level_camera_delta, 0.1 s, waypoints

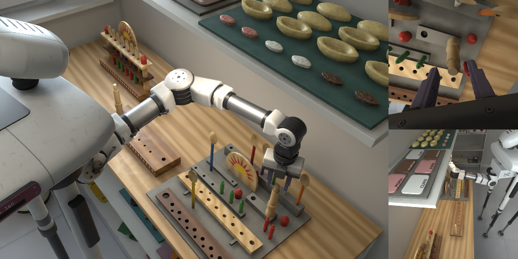R 263 902 706, 0 100 0, 93 0 -38, 42. Base. Camera 1101, 0 69 72, 100 0 0

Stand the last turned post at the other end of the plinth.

R500550500500498500500 B499500500
